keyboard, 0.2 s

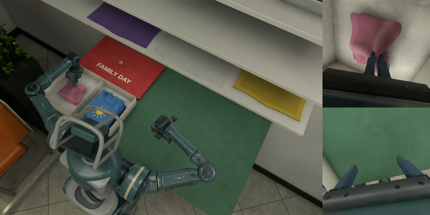R 68 1241 518, 3 100 9, 81 3 -59, 101. L -500 1345 920, -15 96 -25, 49 29 82, 8. Base. Camera 1420, 5 87 49, 100 -5 0

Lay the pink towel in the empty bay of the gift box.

L> d4 f16 w6 i1 l1 x4
